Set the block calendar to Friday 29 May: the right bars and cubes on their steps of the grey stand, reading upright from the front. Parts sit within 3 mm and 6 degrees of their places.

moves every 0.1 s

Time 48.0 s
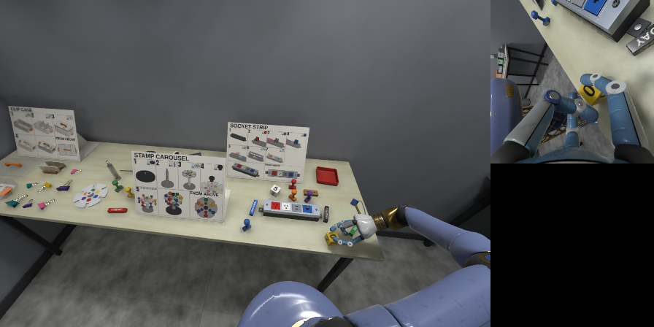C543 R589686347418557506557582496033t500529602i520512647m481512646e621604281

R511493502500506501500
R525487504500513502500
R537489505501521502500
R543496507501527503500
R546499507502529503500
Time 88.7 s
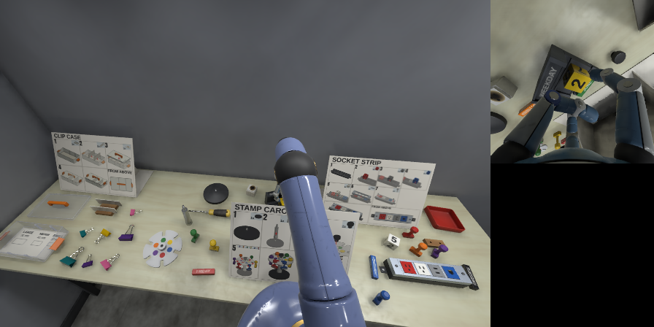C543 R546680391507598483522482404055t500528602i534519647m465519647e530580330

R512444497502509495500
R524447491503511493500
R540460484503512493500
R551474480504511494500
R558486477504511494500
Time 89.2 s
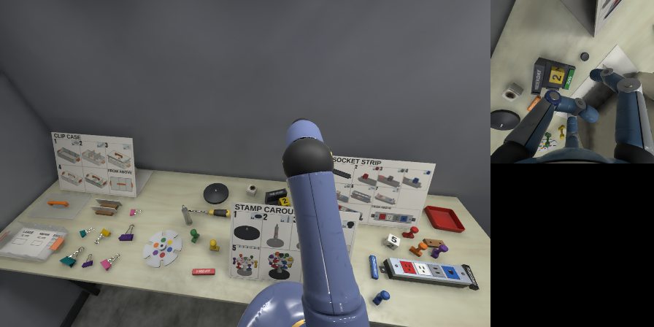C543 R562657386514598487502487401055t500528602i534519647m465519647e532565321

R559492476505511494500
R559497476506511495500
R559500475507511495500
R559502474507511496500
R559503473508510497500
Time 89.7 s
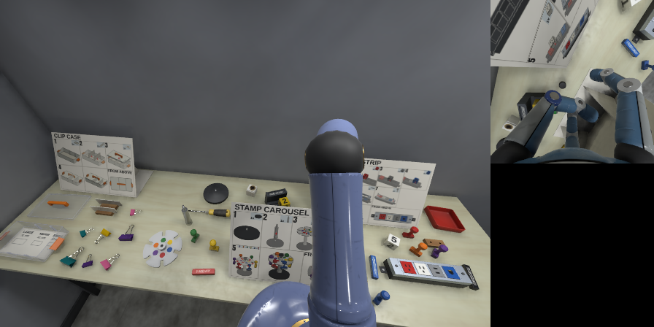C543 R593655372521598495481499402055t500528602i534519647m465519647e540557314

R559505472508510498500
R558507470508511498500
R556510470509511499500
R555512469509510500500e536497489
R554514468509510501500
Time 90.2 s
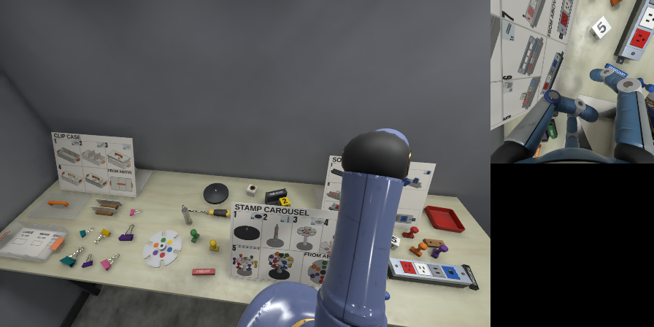C543 R621659358522597505464513408055t500528602i534519647m466519647e556555310

R553517469509510502500
R551525470509511503500
R546532473509511504500
R535540480509509505500
R522545489507508505500
